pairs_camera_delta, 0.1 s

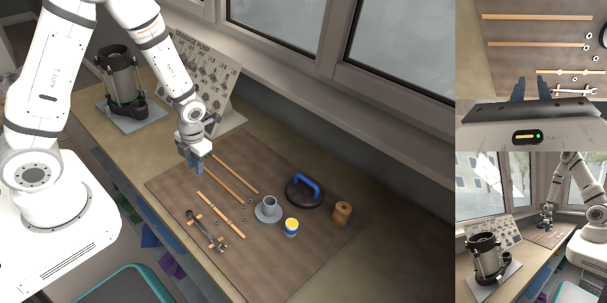R -96 47 977, 1 72 69, 72 48 -51, 25. Base. Camera 809, -1 -73 -68

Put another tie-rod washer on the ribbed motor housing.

position x=+29 y=+52 z=-14 rotation rx=-0.5 ry=+2.9 rz=+1.9 | base forward=+0 left=+0 turn_left=+0.0
